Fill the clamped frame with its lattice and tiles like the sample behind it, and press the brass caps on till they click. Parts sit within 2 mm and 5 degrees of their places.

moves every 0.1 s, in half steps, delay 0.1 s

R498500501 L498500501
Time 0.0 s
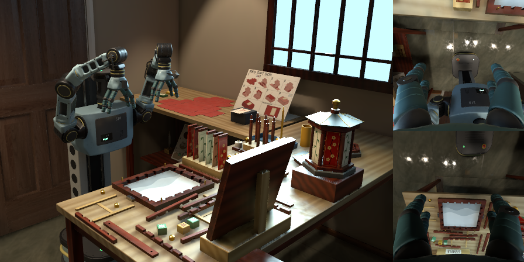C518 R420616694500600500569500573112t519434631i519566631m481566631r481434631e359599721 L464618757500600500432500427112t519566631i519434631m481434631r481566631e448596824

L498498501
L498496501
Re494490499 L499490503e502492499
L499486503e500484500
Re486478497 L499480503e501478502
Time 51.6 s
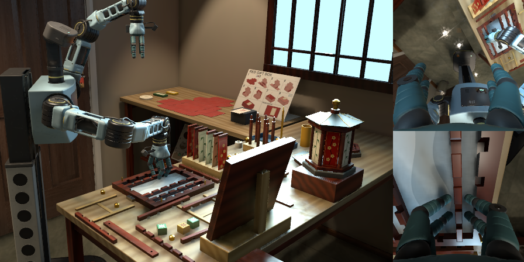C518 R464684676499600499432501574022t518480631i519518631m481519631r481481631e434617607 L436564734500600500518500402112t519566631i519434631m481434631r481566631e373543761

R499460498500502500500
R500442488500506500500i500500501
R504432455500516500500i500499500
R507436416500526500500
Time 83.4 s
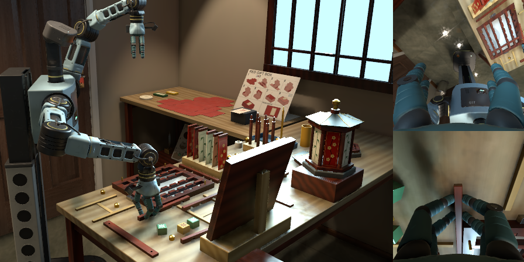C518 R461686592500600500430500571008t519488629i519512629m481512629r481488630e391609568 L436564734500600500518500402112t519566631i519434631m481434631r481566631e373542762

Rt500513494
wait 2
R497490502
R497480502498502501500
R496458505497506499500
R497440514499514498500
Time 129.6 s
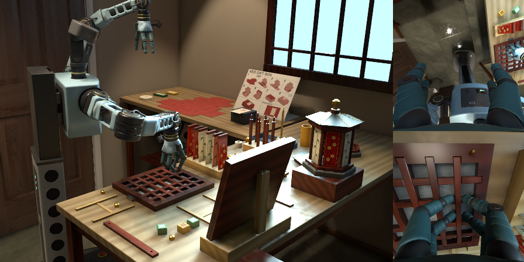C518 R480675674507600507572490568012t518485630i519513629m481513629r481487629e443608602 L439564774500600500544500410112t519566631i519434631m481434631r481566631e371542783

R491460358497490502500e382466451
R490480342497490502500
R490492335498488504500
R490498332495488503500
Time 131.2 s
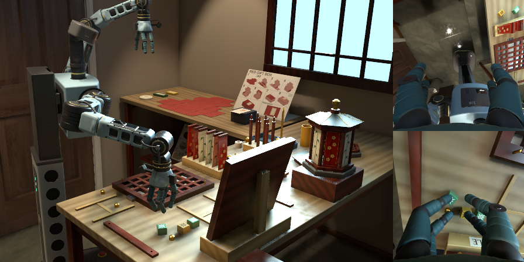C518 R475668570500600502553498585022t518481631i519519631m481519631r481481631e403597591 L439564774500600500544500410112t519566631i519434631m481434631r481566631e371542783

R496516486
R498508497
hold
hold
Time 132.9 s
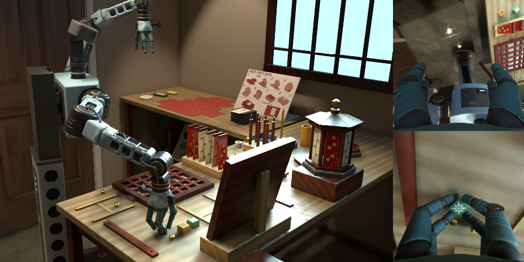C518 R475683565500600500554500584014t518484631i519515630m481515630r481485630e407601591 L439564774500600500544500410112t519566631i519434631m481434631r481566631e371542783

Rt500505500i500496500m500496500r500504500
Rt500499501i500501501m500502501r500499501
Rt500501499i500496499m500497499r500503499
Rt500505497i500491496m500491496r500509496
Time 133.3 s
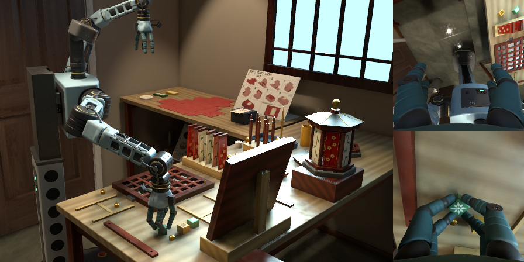C518 R475683565500600500554500584010t518487631i519513631m481513631r481487631e407601591 L439564774500600500544500410112t519566631i519434631m481434631r481566631e371542783

Rt500507497i500489495m500489495r500511495
Rt500506498m500490496
hold
hold
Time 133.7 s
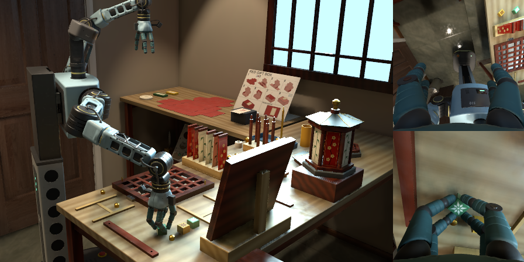C518 R475683565500600500554500584007t519488630i519511630m481511629r481489630e407601591 L439564774500600500544500410112t519566631i519434631m481434631r481566631e371542783

R497490502
R497482502m500492497
R498464504
R499450510500498500500
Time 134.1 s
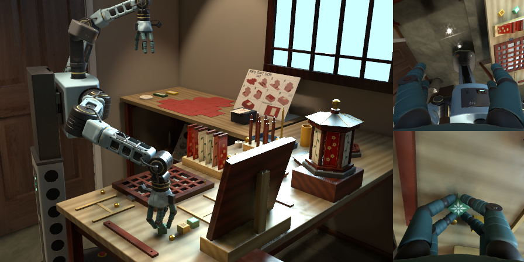C518 R475682565500600500554500584007t519488630i519511630m481511629r481489630e407601591 L439564774500600500544500410112t519566631i519434631m481434631r481566631e371542783

R505442540500494500500
R512446576500488500500
R520462611500484500500
R524478635500478500500
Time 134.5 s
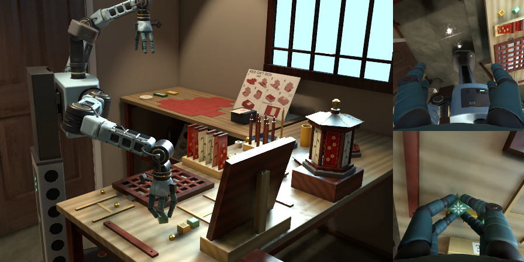C518 R476672573501600500550500586007t519488630i519511630m481511630r481489630e404598591 L439564774500600500544500410112t519566631i519434631m481434631r481566631e371542783

R528490652501476502500e519504500
R529496661503472501500
R529498665503470501500
R529498665502470499500
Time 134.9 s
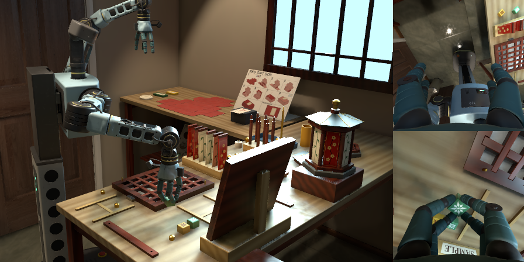C518 R481670595500600499539501592007t519488630i519511630m481511630r481489630e406598591 L439564774500600500545500410112t519566631i519434631m481434631r481566631e371542783

R527498666502470499500
R526500664503470501500
R527500662503472501500
R527500654503474501500
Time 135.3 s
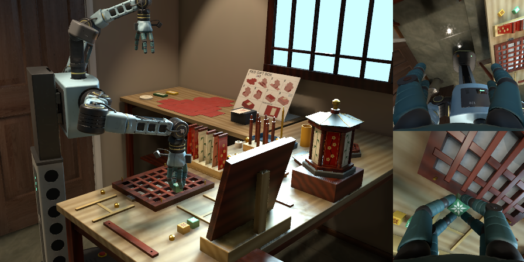C518 R486670623500600499522501598007t519488630i519511630m481511630r481489630e418600592 L439564774500600500544500410112t519566631i519434631m481434631r481566631e371542783

R524502639502478499500
R520508618502484499500
R511516583502490499500
R505524552502494499500
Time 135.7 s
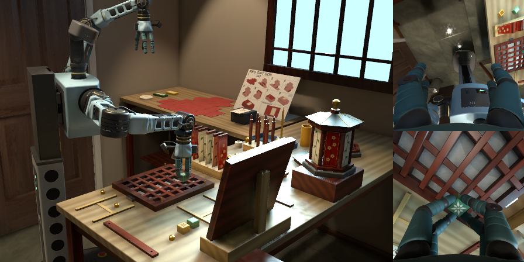C518 R491671648500600499508501600007t519488630i519511630m481511630r481489630e435604597 L439564774500600500544500410112t519566631i519434631m481434631r481566631e371542783

R501522523
R499516510
hold
hold
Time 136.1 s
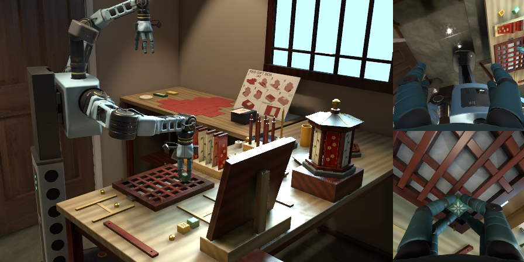C518 R492675654500600500506500600007t519488630i519511630m481511630r481489630e440607600 L439564774500600500544500410112t519566631i519434631m481434631r481566631e371542783

hold
R498500501
R498504501
R497510502
R497516502
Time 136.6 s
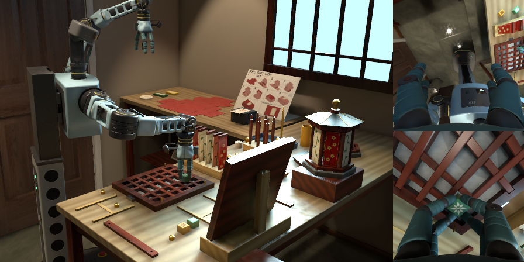C518 R492676655500600500506500600007t519488630i519511630m481511630r481489630e440607600 L439564774500600500544500410112t519566631i519434631m481434631r481566631e371542783

R496520501
R497520499
R497516499
R498510501t500504498i500493497m500494497r500507497
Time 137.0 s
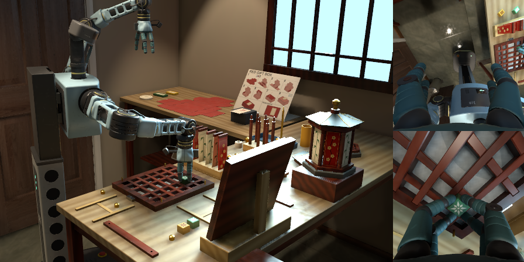C518 R492680655500600500506500600007t519488630i519511630m481511630r481489630e440607601 L439564774500600500544500410112t519566631i519434631m481434631r481566631e371542783

R498506501t500501499i500498499m500498499r500502499
R498504501t500499500i500501500m500501500r500499500
Rt500497500i500503500m500503500r500497500
Rt500495500i500505500m500505500r500495500
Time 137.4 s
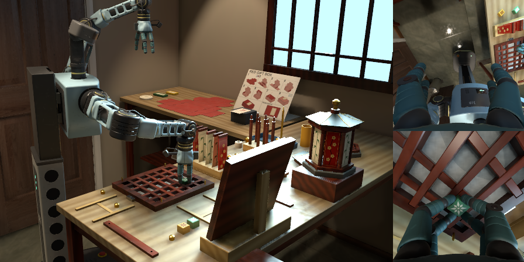C518 R492681655500600500506500600009t519487630i519512630m481512630r481488630e441607601 L439564774500600500544500410112t519566631i519434631m481434631r481566631e371542783

Rt500491501i500509501m500508501r500491501
Rt500491501i500510501m500507501r500489501
Rt500491502i500510502m500506502r500489502
Rt500493502i500508501m500505501r500491501
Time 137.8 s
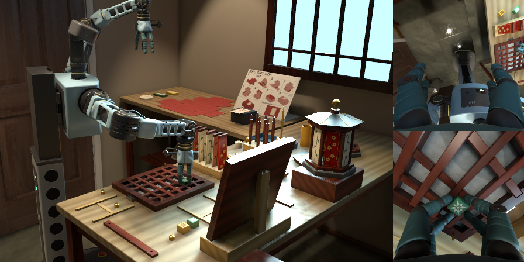C518 R492681655501600500506500600022t519480630i519519630m481519630r481482630e441607601 L439564774500600500544500410112t519566631i519434631m481434631r481566631e371542783

Ri500506501m500505501r500493501
Ri500504501
Ri500499501r500498501
Ri500496500r500500501
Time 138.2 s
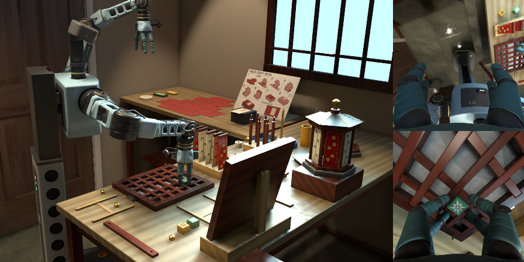C518 R492681655501600500506500600033t519477631i519526631m481523631r481474631e441607601 L439564774500600500544500410112t519566631i519434631m481434631r481566631e371542783

Rr500501501
hold
Rm500499500r500502500
R497502499t500498501i500498500m500498500r500502500
R497496499t500499501r500503500
R497488499t500492501i500505500m500505500r500497500
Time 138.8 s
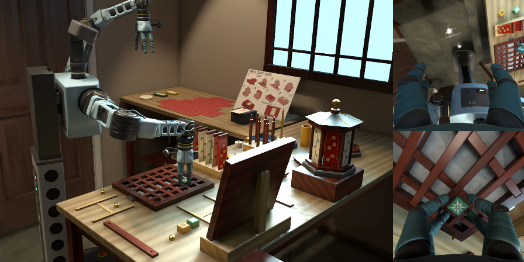C518 R492681655501600500506500600032t519476631i519523631m481523631r481475632e441607601 L439564774500600500544500410112t519566631i519434631m481434631r481566631e371542783

R498468497502502499500i500506499
R497446492501510497500t500497500
R495434467499528496500t500501499
R494432437499548496500t500502499i500501500
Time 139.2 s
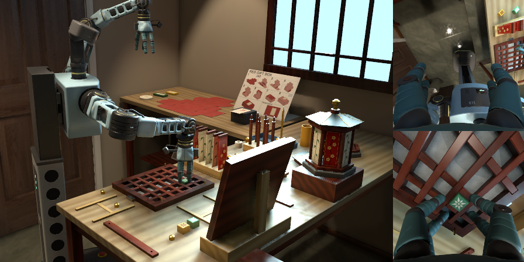C518 R492676654501600500508499600043t519469632i519528631m481528631r481472632e439606600 L440564774500600500544500410112t519566631i519434631m481434631r481566631e371542783

R495448408499566496500t500502499e434482469
R493466390497576495500
R494484385497584495500
R494492385494586494500
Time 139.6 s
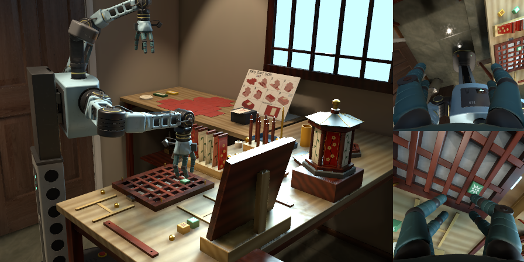C518 R492667640504600499541499591041t519471631i519529631m481528631r481472632e429603595 L439564774500600500544500410112t519566631i519434631m481434631r481566631e371542783

R494496389494588494500
R494498392492588495500
R495498393492588495500e467496493
R496498395491588497500
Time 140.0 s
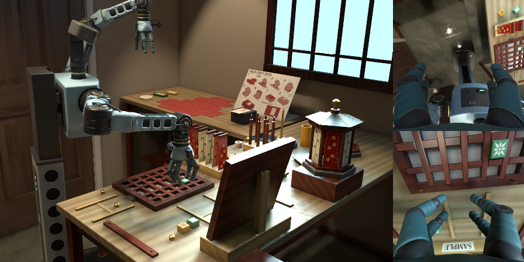C518 R491666620505600494582500558041t519472631i519529631m481528631r481472632e419600593 L439564774500600500544500410112t519566631i519434631m481434631r481566631e371542783

R496498395492588498500
R496500395490588499500
R495500393490588499500
R494498389491588501500
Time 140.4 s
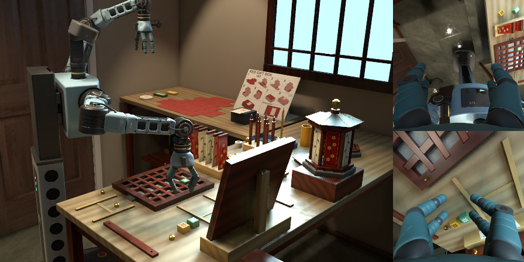C518 R491666602501599487600500508041t519472631i519529631m481528631r481472632e416600592 L439564774500600500544500410112t519566631i519434631m481434631r481566631e371542783

R494498385491586501500
R496498381492584503500
R497502385492576503500
R496506392492566503500
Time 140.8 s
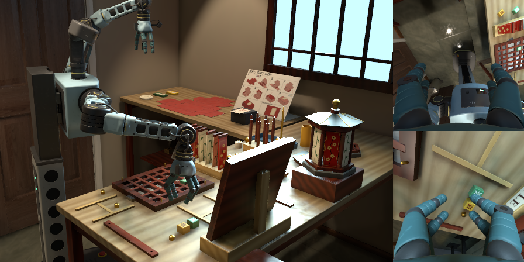C518 R490666581492598484590501457041t519472631i519529631m481528631r481472632e419599592 L439564774500600500544500410112t519566631i519434631m481434631r481566631e371542783

R497514418492548503500
R497520445494532502500
R497520473
R498514489
